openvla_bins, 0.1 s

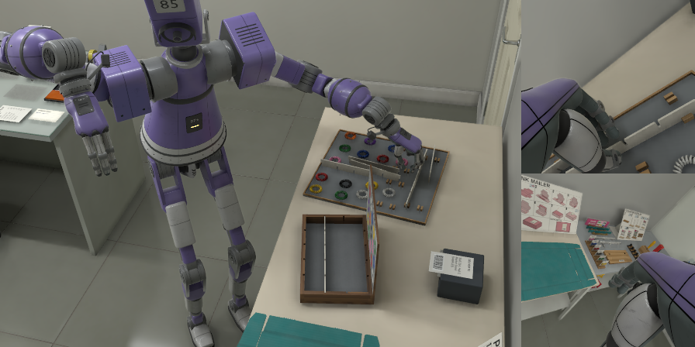R -341 -46 1372, 6 76 64, 43 56 -71, 96, tips 15 -12 123, 21 106 124, 4 106 125, -13 107 122. L 476 -21 2033, 12 77 62, -93 -13 34, 13, tips 15 -33 124, 24 -61 126, 6 -61 125, -10 -40 66. Base. Camera 1397, -6 -77 -64

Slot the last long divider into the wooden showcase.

128 128 128 128 128 128 255 128 128 128 128 128 128 128 128 128 128 128 128 137 130 134 128 130 131 34 128 128 128 128 128 128 128 128 128 128 128 128 128 128 128
